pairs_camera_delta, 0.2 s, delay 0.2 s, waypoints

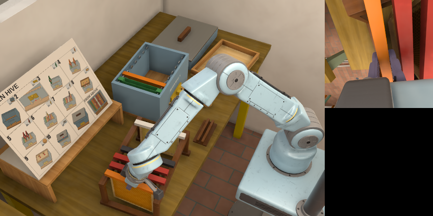R -105 251 1131, -29 57 77, 40 -66 64, 20. Camera 1125, 0 -70 -72

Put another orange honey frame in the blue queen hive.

position x=+0 y=-14 z=-14 rotation rx=+0.0 ry=+0.3 rz=+0.3 grip=-6
